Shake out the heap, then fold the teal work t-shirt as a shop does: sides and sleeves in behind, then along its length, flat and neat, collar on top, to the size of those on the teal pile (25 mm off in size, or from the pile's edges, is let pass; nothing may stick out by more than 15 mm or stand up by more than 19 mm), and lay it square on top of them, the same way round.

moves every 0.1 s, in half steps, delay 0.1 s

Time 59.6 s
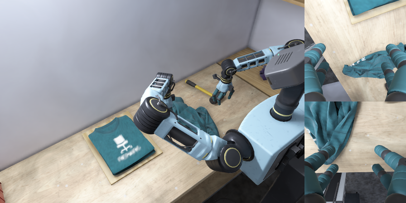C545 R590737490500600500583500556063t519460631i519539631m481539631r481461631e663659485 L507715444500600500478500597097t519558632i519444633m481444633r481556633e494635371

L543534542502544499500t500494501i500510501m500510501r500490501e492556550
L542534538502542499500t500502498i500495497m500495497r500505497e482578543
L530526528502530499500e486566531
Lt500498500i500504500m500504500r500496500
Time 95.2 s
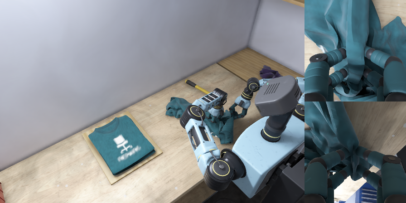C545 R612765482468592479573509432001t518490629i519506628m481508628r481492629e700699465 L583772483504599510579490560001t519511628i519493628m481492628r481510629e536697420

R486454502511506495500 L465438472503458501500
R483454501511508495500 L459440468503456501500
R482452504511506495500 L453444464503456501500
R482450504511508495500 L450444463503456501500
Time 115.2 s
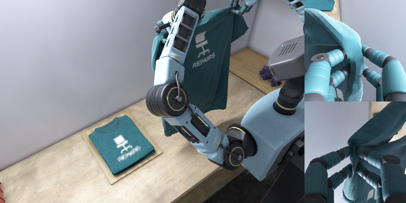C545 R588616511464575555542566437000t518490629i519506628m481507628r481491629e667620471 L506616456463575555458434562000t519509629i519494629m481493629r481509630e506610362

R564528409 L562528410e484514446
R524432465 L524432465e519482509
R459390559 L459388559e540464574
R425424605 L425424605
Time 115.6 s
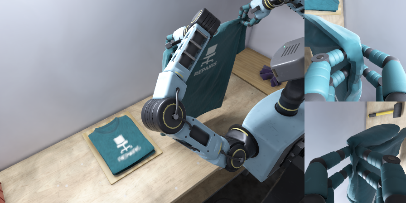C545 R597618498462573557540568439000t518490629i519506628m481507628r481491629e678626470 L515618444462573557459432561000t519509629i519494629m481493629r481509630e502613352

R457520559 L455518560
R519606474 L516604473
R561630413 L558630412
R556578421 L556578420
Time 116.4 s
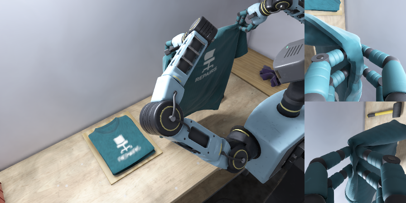C545 R595628500463574556541567438000t518490629i519506628m481507628r481491629e679630472 L513629446462574556459432561000t519509629i519494629m481493629r481509630e499616353

hold
hold
hold
hold
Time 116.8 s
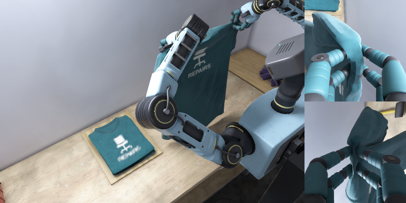C545 R592630505463575555541567438000t518490629i519506628m481507628r481491629e677629473 L510630451463575555458433562000t519509629i519494629m481493629r481509630e499616355

hold
hold
hold
hold
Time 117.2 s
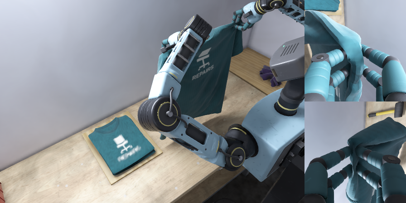C545 R593629504463574556541567438000t518490629i519506628m481507628r481491629e677629473 L511629449463574556459433562000t519509629i519494629m481493629r481509630e499616355

hold
hold
hold
hold
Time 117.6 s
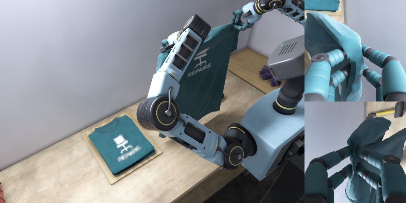C545 R593629504463574556541567438000t518490629i519506628m481507628r481491629e677629473 L511629450463574556459433562000t519509629i519494629m481493629r481509630e499616355

hold
hold
R500500500
R500500500 L499498498
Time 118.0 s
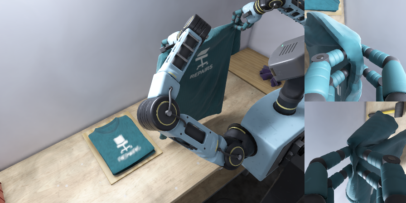C545 R592629504463574556541567438000t518490629i519506628m481507628r481491629e677629473 L511629450463574556459433562000t519509629i519494629m481493629r481509630e499616355

R501498497
L501498497
hold
hold
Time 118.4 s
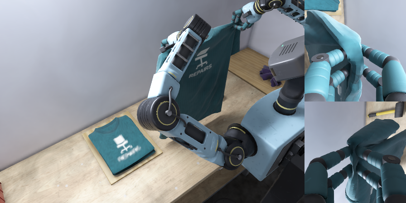C545 R592629504463574556541567438000t518490629i519506628m481507628r481491629e677629473 L511629450463574556459433562000t519509629i519494629m481493629r481509630e499616355

hold
hold
hold
hold
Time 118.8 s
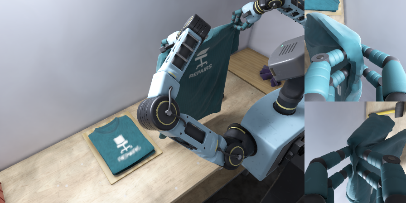C545 R592629505463574556541567438000t518490629i519506628m481507628r481491629e677629473 L511629450463574556459433562000t519509629i519494629m481493629r481509630e499616355

hold
hold
hold
hold
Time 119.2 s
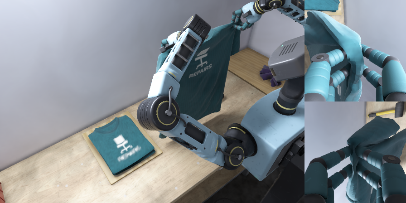C545 R592629504463574556541567438000t518490629i519506628m481507628r481491629e677629473 L511629450463574556459433562000t519509629i519494629m481493629r481509630e499616355

hold
hold
hold
hold
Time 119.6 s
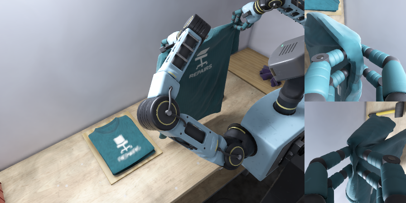C545 R592629505463574556541567438000t518490629i519506628m481507628r481491629e677629473 L511629450463574556459433562000t519509629i519494629m481493629r481509630e499616355

hold
hold
hold
hold
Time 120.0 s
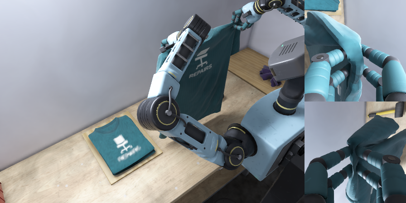C545 R592629505463574556541567438000t518490629i519506628m481507628r481491629e677629473 L511629450463574556459433562000t519509629i519494629m481493629r481509630e499616355

hold
hold
hold
hold
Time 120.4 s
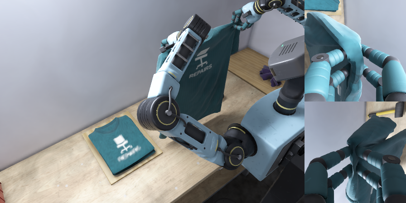C545 R592629505463574556541567438000t518490629i519506628m481507628r481491629e677629473 L511629450463574556459433562000t519509629i519494629m481493629r481509630e499616355

hold
hold
hold
hold
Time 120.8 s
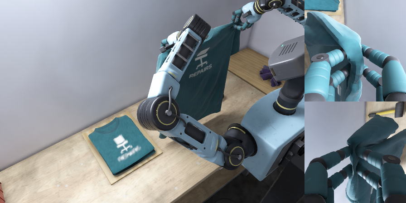C545 R592629505463574556541567438000t518490629i519506628m481507628r481491629e677629473 L511629450463574556459433562000t519509629i519494629m481493629r481509630e499616355

hold
hold
hold
hold
hold
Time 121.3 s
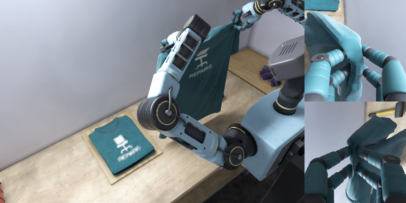C545 R592629505463574556541567438000t518490629i519506628m481507628r481491629e677629473 L511629450463574556459433562000t519509629i519494629m481493629r481509630e499616355

hold
hold
hold
hold
hold
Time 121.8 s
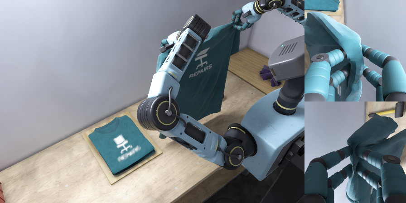C545 R592629505463574556541567438000t518490629i519506628m481507628r481491629e677629473 L511629450463574556459433562000t519509629i519494629m481493629r481509630e499616355

hold
hold
R497498503 L496498502503500501500e504496498
R493500510503500501500 L491498509503500503500
R482500524506500504500 L481498522506500504500
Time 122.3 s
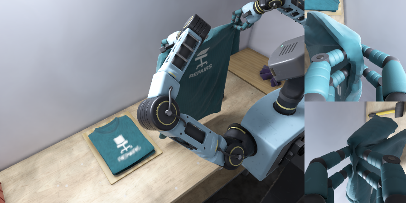C545 R592629505463574556541567438000t518490629i519506628m481507628r481491629e677629473 L510629450463574556459433562000t519509629i519494629m481493629r481509630e499616355

R472500535510500507500e488498503 L472500535509500505500
R460500551513500509500 L462500551512500508500
R451500562516500510500 L451502562514500511500
R448500570517500512500 L446500569517500512500
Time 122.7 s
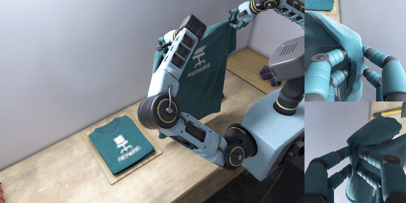C545 R588629510461571559539570441000t518490629i519506628m481507628r481491629e675629473 L506629456461571559460429559000t519509629i519494629m481493629r481509630e499616357

R447500573517500512500 L445500572517500512500
R447500571518500511500 L447500571518500511500
R447500571519500513500 L446500569519500513500e499508536
R447500571519498513500 L446500569519500513500e501508535
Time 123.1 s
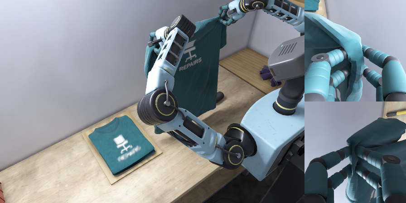C545 R579630523457564564535577447000t518490629i519506627m481507628r481491629e670630476 L497629468457563564465423553000t519509629i519494629m481493629r481509630e499618363

R447498571519498513500 L448498570519502513500
R449498572519500513500 L448500570519502513500
R449500572519500513500 L448500570519500513500
R449502572519500513500e457506511 L448502570518500511500
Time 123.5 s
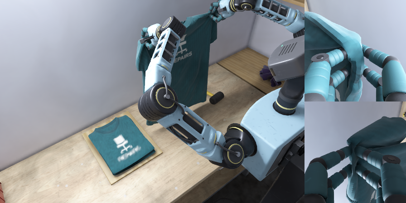C545 R570629536453554570530584455000t518490629i519506627m481507628r481491629e663631478 L488629481453554570470416545000t519509629i519494629m481493629r481509630e499619369

R448502570518500511500 L449504572517500512500
R450508569518500511500 L450508569517500512500
R452514568518500511500 L450514569517500512500
R453522570517500512500 L452522568518500511500
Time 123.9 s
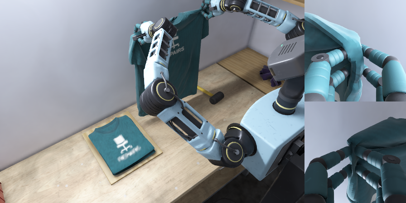C545 R561630548450544574525590463000t518490629i519506627m481507628r481491629e656632480 L480630494450544575476410537000t519509629i519494629m481493629r481509630e500622378

R451528571517500512500 L452528568518500511500
R451534571517500512500 L452534568518500511500
R451538566518500511500 L451538566517500512500
R459536559516500510500 L457536559516500510500
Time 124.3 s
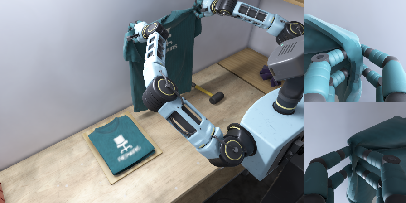C545 R553634561448535578519594471000t518490629i519505627m481506628r481491630e647636482 L471634506448534578481406529000t519509629i519494629m481493629r481509630e502628387

R464532547513500509500 L465532549513500509500
R476522533510500507500 L476522533510500507500
R485514520509500505500 L487514519507500506500
L494506507
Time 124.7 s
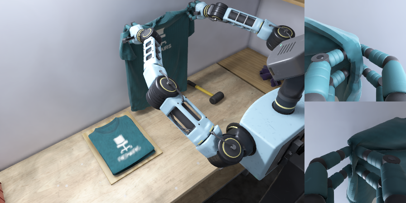C545 R546640571446527580515596478000t518490629i519505627m481506628r481490630e639640483 L465640516447527580485404522000t519509629i519494629m481493629r481509630e504634395

R500500500 L500502500
hold
hold
hold
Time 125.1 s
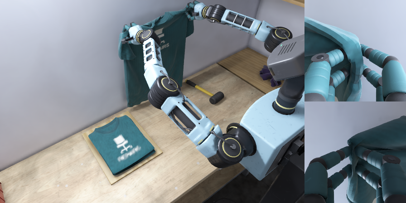C545 R546641572446524581514597480000t518490629i519505627m481506628r481490630e637642483 L464641518446524581487403520000t519509629i519494629m481493629r481509630e505636397

hold
hold
R505498491 L505498491
hold
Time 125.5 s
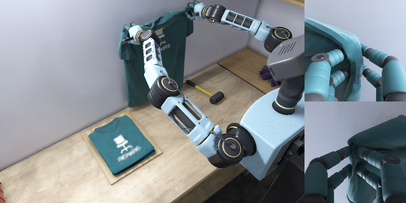C545 R545641573446524581514597480000t518490629i519505627m481506628r481490630e637642483 L464641518446524581487403520000t519509629i519494629m481493629r481509630e505636397

hold
L503498492
hold
hold
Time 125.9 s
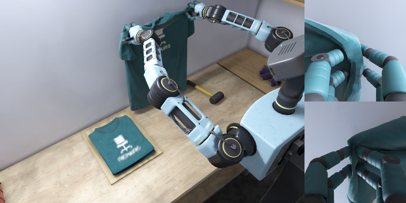C545 R546641572446524581514597480000t518490629i519505627m481506628r481490630e637642483 L464641517446524581487403520000t519509629i519494629m481493629r481509630e505635396

hold
hold
hold
R504500494 L502500495
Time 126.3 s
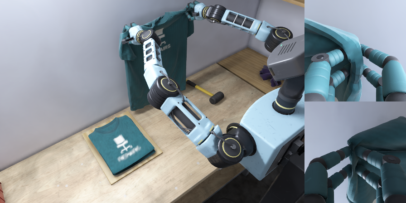C545 R546641572446524581514597480000t518490629i519505627m481506628r481490630e637642483 L464641517446524581487403520000t519509629i519494629m481493629r481509630e505635396

R504504494498500501500 L504504494e505500506
R504512494 L503512492499500498500e503500503
R505520491497500499500 L505520491
R506528489497500497500 L506528489497500497500
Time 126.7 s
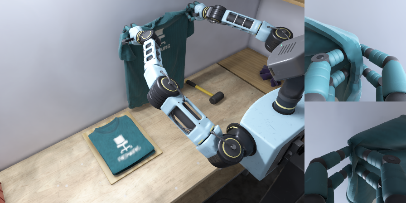C545 R546641572446525580514597479000t518490629i519505627m481506628r481490630e638642484 L464641517446524581487403520000t519509629i519494629m481493629r481509630e505635396

R509536485494500496500 L509536485494500496500
R510542484493500494500e510506502 L511544482493500494500
R513548481491500495500 L512550479492500493500
R517552475490500493500 L516554473490500492500
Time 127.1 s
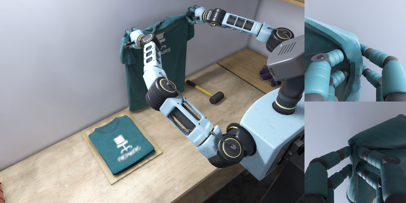C545 R547647570446528580516596477000t518490629i519505627m481506628r481490630e640643484 L465647516447528580485404523000t519509629i519494629m481493629r481509630e503635394

R521556468487500491500 L521556468487500491500
R526558460484500490500 L526558460484500490500
R531560453482500489500 L533560452482500489500
R539560445481500487500 L538562443481500487500
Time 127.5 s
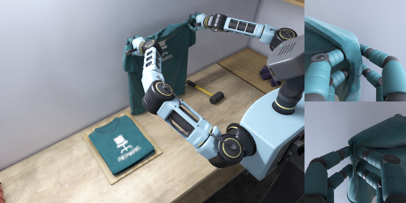C545 R550657566448536578520593470000t518490629i519505627m481506628r481491630e645644485 L468657511448535578480407529000t519509629i519494629m481493629r481509630e500636391

R542558439481500487500 L541560440481500487500e483492468
R545558435481500487500 L543558436481500487500
R546556433481500487500t501520490 L546556433481500487500
R547556430481500487500e542500496 L547558430481500487500
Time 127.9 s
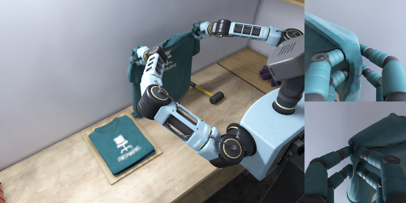C545 R556667557451547573526588461000t518490629i519506627m481506628r481491630e653646485 L474667502451547574474412539000t519509629i519494629m481493629r481509630e496635384

R547554430480500485500 L547556430481500487500
R547556430480500485500 L547556430481500487500
R546556433480500485500i500474483r500530480 L547556430478500486500
R544558433481500487500 L544558433478500486500
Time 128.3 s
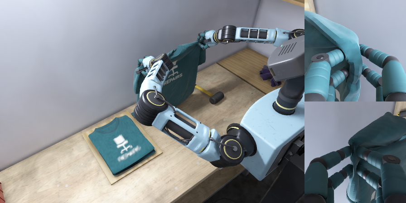C545 R564677545455558568532582452000t518490629i519506627m481507628r481491630e662646484 L482677491455557568468418547000t519509629i519494629m481493630r481509630e493635378

R543560436481500487500 L543560436481500487500e491502480
R542560439481500487500t500520489 L542562439481500487500
R541562440481500487500 L542562439482500489500
R541562440483500488500 L541562440482500489500
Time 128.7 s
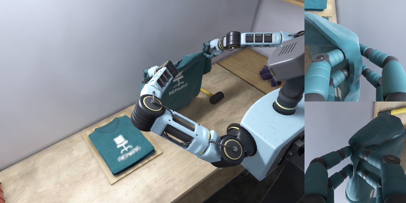C545 R571687535459568561537574443000t518490629i519506628m481507628r481491629e668648483 L489687480459568561462426556000t519509629i519494629m481493630r481509630e491635373

R539562440483500488500 L541562440483500488500
R540562442482500489500 L539564440483500488500
R540562442482500489500 L539564440483500488500
R541564441482500489500e519510493 L539564440482500489500e495510494
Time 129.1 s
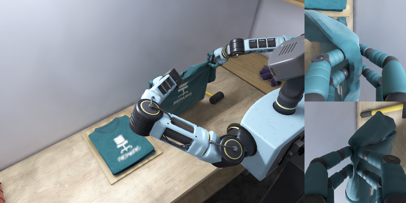C545 R577698525464576554542565437000t518490629i519506628m481507628r481491629e672651482 L495698470464576555458434563000t519509629i519494629m481493630r481509630e489637370

R541564441483500488500 L541564441482500489500e496508495
R540564442483500488500m500473482 L541564441482500489500e497508497
R540564442483500488500 L540562442483500488500
R540564442483500486500 L540564442483500488500
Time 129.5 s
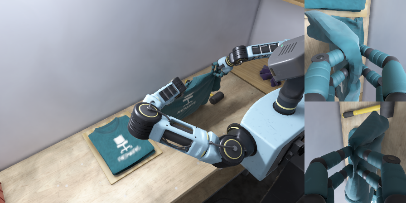C545 R584709515469583547545556431000t518490629i519506628m481507628r481491629e676653481 L502709461469583547454444569000t519509629i519494629m481492630r481509630e488639369

R539564440483500488500 L540564442483500488500m500530479
R540564442483500488500 L539564440483500488500
R540564442483500488500 L539564440483500488500
R540564442484500490500 L540564442484500490500
